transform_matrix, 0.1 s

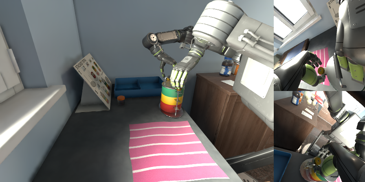R 414 -208 179, -4 0 -100, -100 3 4, 34, tips 15 22 124, 21 70 125, 4 72 125, -13 71 121, -28 73 109. L 370 -66 180, 2 3 -100, -76 -65 -4, 33, tips 15 -22 124, 21 -71 125, 4 -71 125, -13 -71 122, -27 -73 109. Base. Camera 456 565 420, 17 -90 -41, -98 -18 -1
right matrix: -0.027 -0.999 -0.039 0.414 -1.000 0.027 -0.004 -0.208 0.005 0.039 -0.999 0.179; gripper: 0.034; thumb: 0.015 0.022 0.124; index: 0.021 0.070 0.125; middle: 0.004 0.072 0.125; ring: -0.013 0.071 0.121; little: -0.028 0.073 0.109
left matrix: 0.654 -0.757 0.019 0.370 -0.757 -0.653 0.032 -0.066 -0.012 -0.036 -0.999 0.180; gripper: 0.033; thumb: 0.015 -0.022 0.124; index: 0.021 -0.071 0.125; middle: 0.004 -0.071 0.125; ring: -0.013 -0.071 0.122; little: -0.027 -0.073 0.109
base: 0.000 0.000 0.000

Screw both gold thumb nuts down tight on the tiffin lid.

right matrix: -0.027 -0.999 -0.039 0.414 -1.000 0.027 -0.004 -0.206 0.005 0.039 -0.999 0.173; gripper: 0.007; thumb: 0.015 0.030 0.124; index: 0.021 0.065 0.125; middle: 0.004 0.064 0.125; ring: -0.013 0.064 0.121; little: -0.027 0.068 0.109
left matrix: 0.645 -0.764 0.016 0.369 -0.764 -0.644 0.021 -0.064 -0.005 -0.026 -1.000 0.173; gripper: 0.021; thumb: 0.015 -0.027 0.124; index: 0.021 -0.066 0.125; middle: 0.004 -0.067 0.125; ring: -0.013 -0.066 0.122; little: -0.027 -0.068 0.109
base: 0.000 0.000 0.001
